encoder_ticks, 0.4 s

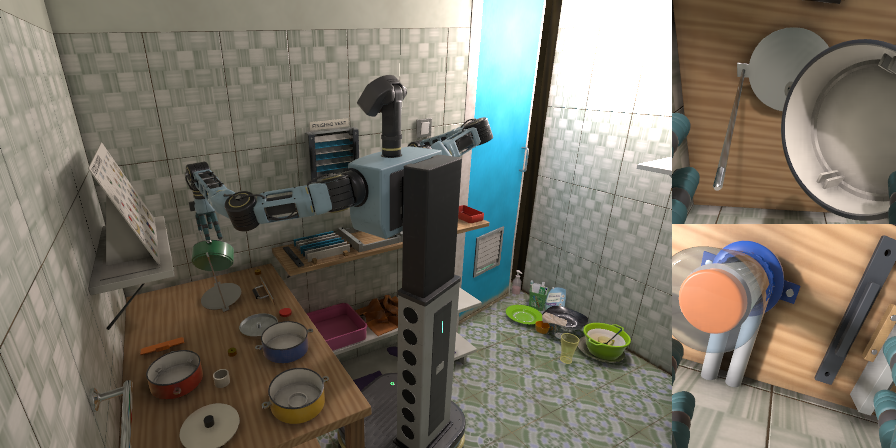R joints 45 117 -61 118 -79 71 94, 302 -499 228, 0 0 -100, 0 100 0, 112, tips 18 -66 131, 19 66 131, -19 66 131, -19 -66 131. L joints 74 53 -56 67 72 -105 -7, 549 420 274, 0 0 -100, -96 27 0, 112, tips 21 84 121, 19 -62 130, -19 -62 130, -19 74 128. Torso joints 755. Base. Camera -751 1024 817, 67 -64 -37, -70 -71 -5
2558,3374,1359,3385,1152,2854,3120,112,18,-66,131,19,66,131,-19,66,131,-19,-66,131,2885,2651,1411,2813,2872,854,1971,112,21,84,121,19,-62,130,-19,-62,130,-19,74,128,755,0,0,2048

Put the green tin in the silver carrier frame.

2558,3374,1359,3385,1152,2853,3120,112,19,-66,131,19,66,131,-19,66,131,-19,-66,131,2884,2652,1411,2813,2873,853,1969,112,21,84,121,19,-57,131,-19,-57,131,-19,75,126,755,0,0,2048
